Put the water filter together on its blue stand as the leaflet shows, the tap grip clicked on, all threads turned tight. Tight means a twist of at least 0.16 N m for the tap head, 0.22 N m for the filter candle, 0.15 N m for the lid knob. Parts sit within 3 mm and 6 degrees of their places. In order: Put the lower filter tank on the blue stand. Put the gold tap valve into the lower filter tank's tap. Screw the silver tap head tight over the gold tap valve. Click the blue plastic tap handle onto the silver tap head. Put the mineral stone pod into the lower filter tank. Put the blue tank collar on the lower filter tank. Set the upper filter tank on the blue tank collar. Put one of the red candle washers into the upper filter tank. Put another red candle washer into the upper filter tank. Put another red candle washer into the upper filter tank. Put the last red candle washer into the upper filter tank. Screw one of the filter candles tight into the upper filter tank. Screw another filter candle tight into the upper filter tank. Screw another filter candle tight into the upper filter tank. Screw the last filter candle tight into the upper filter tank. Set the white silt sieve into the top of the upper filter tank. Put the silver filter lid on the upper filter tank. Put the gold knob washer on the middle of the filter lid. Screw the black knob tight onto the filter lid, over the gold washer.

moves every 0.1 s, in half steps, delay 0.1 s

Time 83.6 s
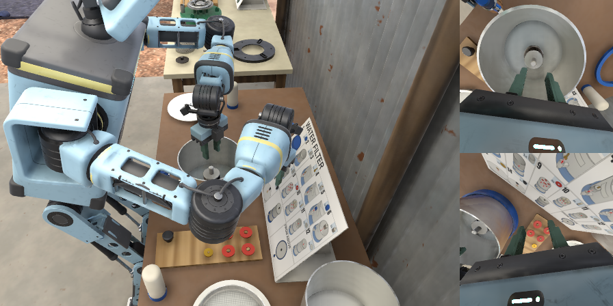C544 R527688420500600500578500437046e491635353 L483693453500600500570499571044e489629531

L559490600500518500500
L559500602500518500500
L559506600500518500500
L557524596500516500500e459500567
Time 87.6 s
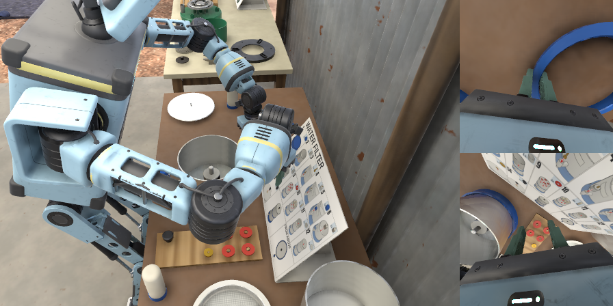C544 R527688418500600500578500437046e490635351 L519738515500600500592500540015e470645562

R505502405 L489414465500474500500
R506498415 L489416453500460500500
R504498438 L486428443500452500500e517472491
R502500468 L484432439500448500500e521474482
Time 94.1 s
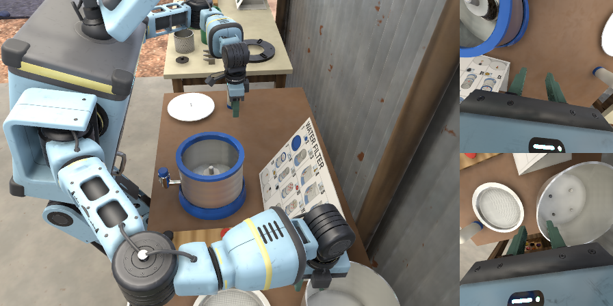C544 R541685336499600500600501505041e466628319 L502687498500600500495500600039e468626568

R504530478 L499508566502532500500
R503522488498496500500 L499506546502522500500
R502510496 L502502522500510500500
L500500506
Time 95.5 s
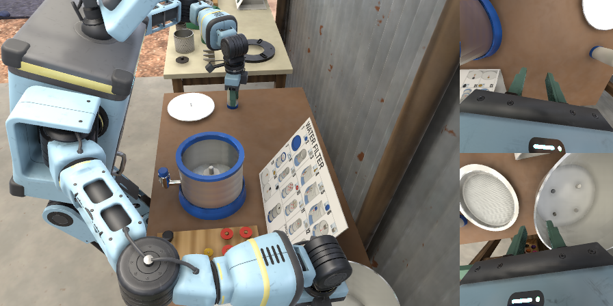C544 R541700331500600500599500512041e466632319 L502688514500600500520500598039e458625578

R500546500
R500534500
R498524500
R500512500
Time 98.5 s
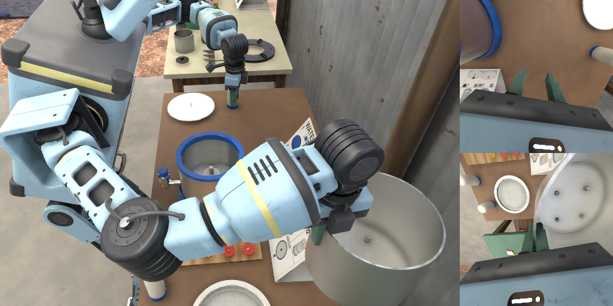C544 R536636339498600500597502526003e468608321 L502688514500600500520500598039e458625578

R450498592502460496500e487498491
R450500592502460498500
R450498592504460498500
R452496594504460496500
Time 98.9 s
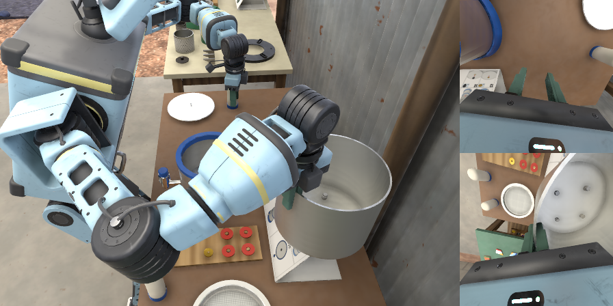C544 R527636356498600499586502551003e466607320 L502688514500600500520500598039e458625578

R452496592504460496500
R450500592504460498500
R450504592504460498500e521492521
R452508592504460498500e526490526
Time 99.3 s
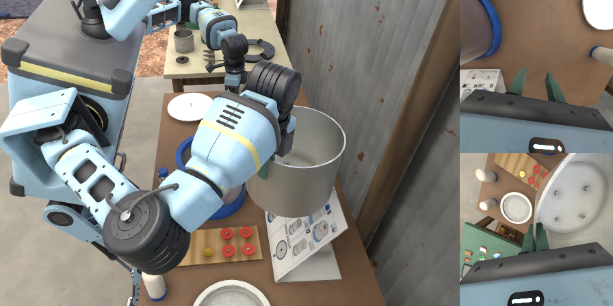C544 R515636378499600499564502577003e470607323 L502688514500600500520500598039e458625578

R452514592504460500500e530496530
R452522590504462500500e535502536
R452524588504462498500e537504541
R452528588504462498500e537506541
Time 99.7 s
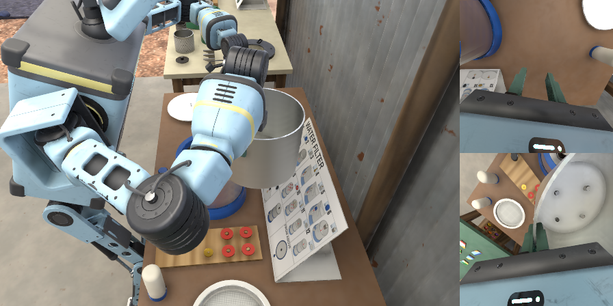C544 R505639398499600498538502593003e477605330 L502688514500600500520500598039e458625578

R454526585506462500500e538506549
R456526583506464500500e536504552
R461524573504468500500
R466518563504472500500
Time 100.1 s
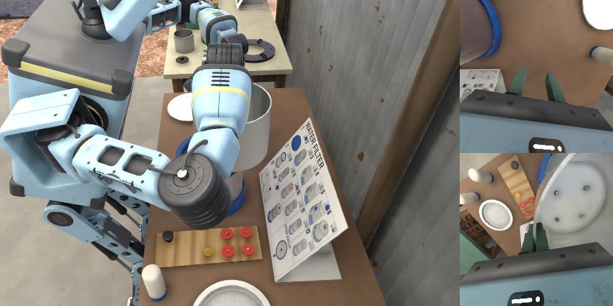C544 R495646416500600498510502600003e486606342 L502688514500600500520500598039e458625578

R471520550506478502500
R477520540504482500500
R486516527504488500500
R491510519504492502500
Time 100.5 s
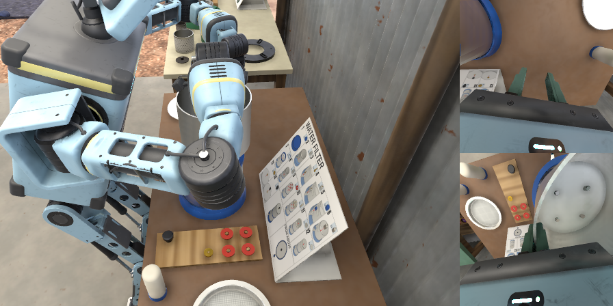C544 R488651428500600498492502600003e492608353 L502688514500600500520500598039e458625578

R495504510
R498500504506500500500
R500496500508500499500
hold
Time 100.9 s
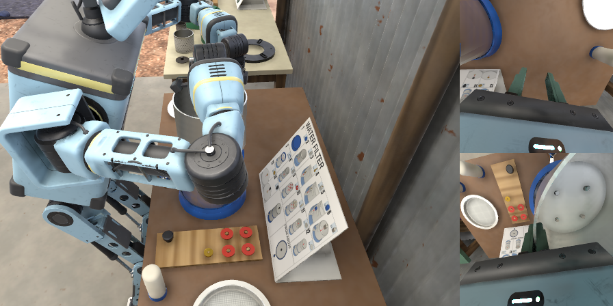C544 R487653430500600498488502599003e493609355 L502688514500600500520500598039e458625578

hold
hold
hold
R495506488506498502500
R490518477
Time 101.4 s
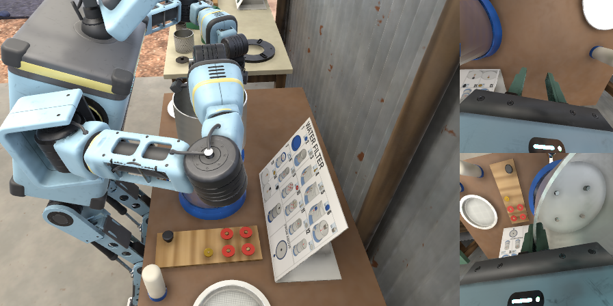C544 R487653430500600499488501599003e492609354 L502688514500600500520500598039e458625578

R490524477
R495524484504498502500
R498522494e493508488
R500518500e496504494
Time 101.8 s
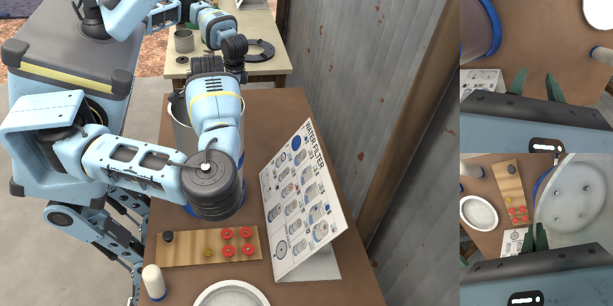C544 R486659425499600500486500599003e491613349 L502688514500600500520500598039e458625578

R498516500e498514496
R498516500506500502500e498516496
R500512500e498512498
R500504502e496506500
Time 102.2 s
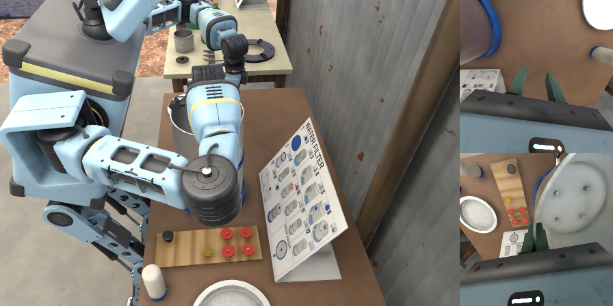C544 R486663425499600500486500599003e491615348 L502689514500600500520500598039e458625578

Re496502500
hold
hold
hold
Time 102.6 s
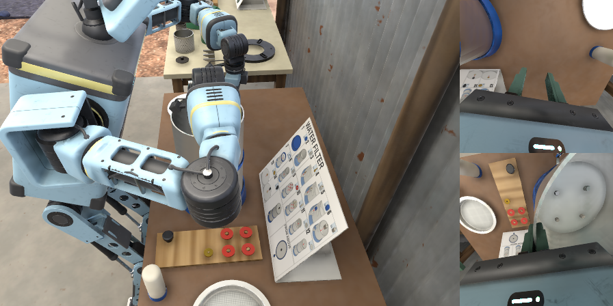C544 R486665425499600500486499599003e491616348 L502689514500600500520500598039e458625578

R500500500500500500522
hold
hold
hold
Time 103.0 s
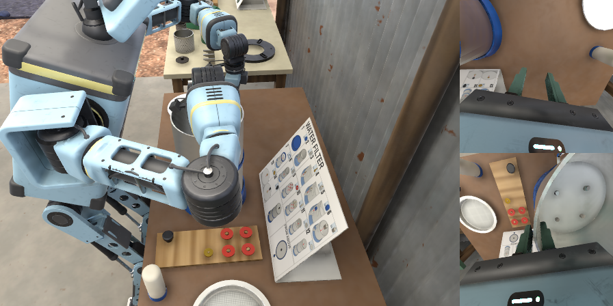C544 R486665425499600500486500599017e491616349 L502688514500600500520500598039e458625578

hold
hold
R500476500
R500450500
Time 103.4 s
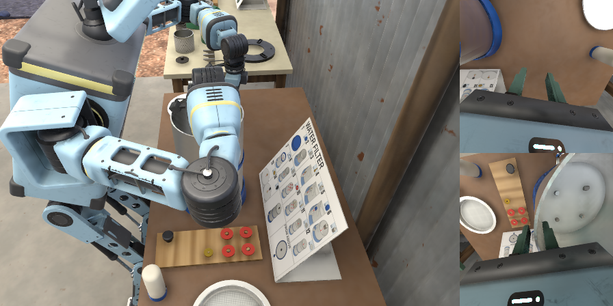C544 R486665425499600500486499599025e491616348 L502688514500600500520500598039e458625578

R504424496500502500500
R511412485500504500500
R533436458500510500500e476468466
R551476432500516500500e464492440
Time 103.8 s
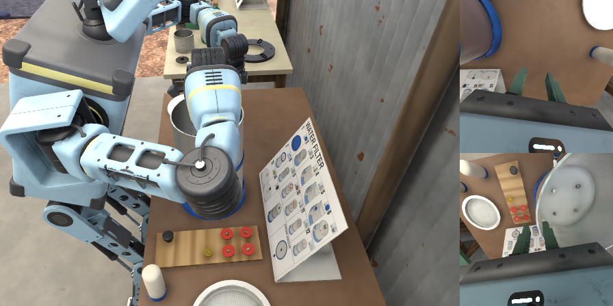C544 R487650424499600501488499599025e489609348 L502688514500600500520500598039e458625578

R551530430500516500500
R544574441498514500500
R535598455498510498500
R528604464500508498500
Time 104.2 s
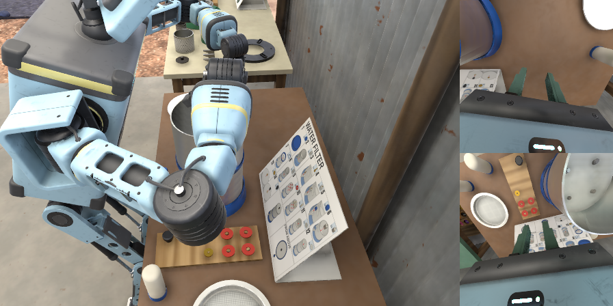C544 R497654410499600501499499600025e482612336 L502688514500600500520500598039e458625578

R522606466500508498500e478546473
R522608466500508500500
R524606470500508500500
R524606470500508498500
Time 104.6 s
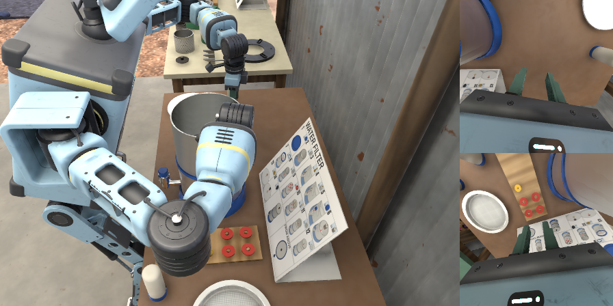C544 R503677402499600500505500600025e478624329 L502688514500600500520500598039e458625578

R520600473500506498500
R518590475500506498500
R515568479
R509548485500504500500
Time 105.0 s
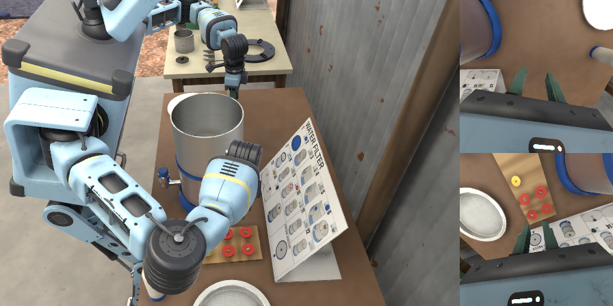C544 R507699396500600500510500599025e474633327 L502688514500600500520500598039e458625578

R506524494
hold
R500500502
hold
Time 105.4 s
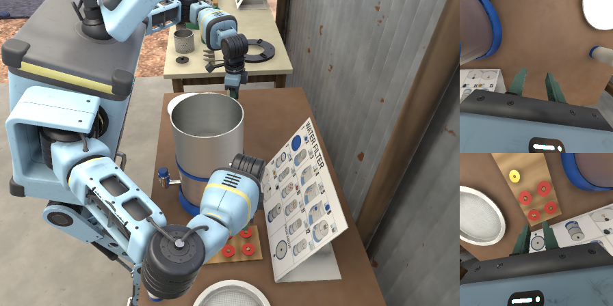C544 R509706394500600500512500599025e474636327 L502688514500600500520500598039e458625578

R500500500
hold
R502492500 L502492500e498508498
R504472502500500498500e490494501 L502474500500500498500e490516497
R504454502500500496500e480490503 L502456500e483514493
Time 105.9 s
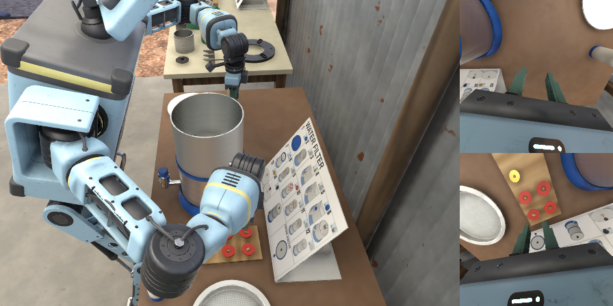C544 R509704394500600500512500599025e474636327 L502687514500600500520500598039e458626578

R502448500e476482506 L502448502502500498500e481506487
R502454498e477476510 L500452500e481500483
R498470498e477478512 L498470498e480502479
R494492500500500502500e481492511 L496492500500502504500e483518481
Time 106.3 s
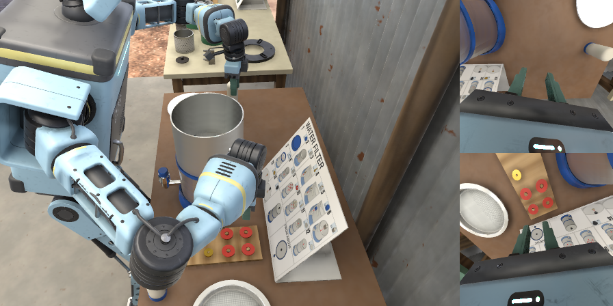C544 R510693394502600500512500599025e469632328 L502676514502600500520499598039e454627575

R494508500500500504500e488508507 L496508500e491528487
L498512500e498522494
hold
hold
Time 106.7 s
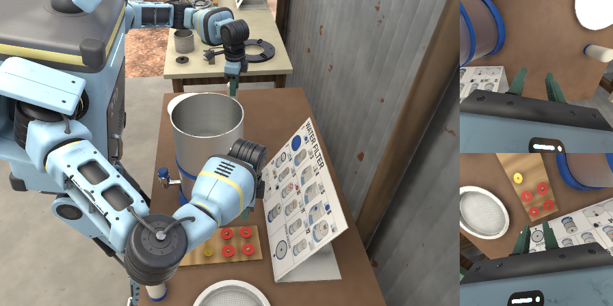C544 R509694394499600500512500599025e466632330 L502677514500600500520500598039e452631572

hold
R500514506500488496500
R501530514500474494500
R502546522501460492500
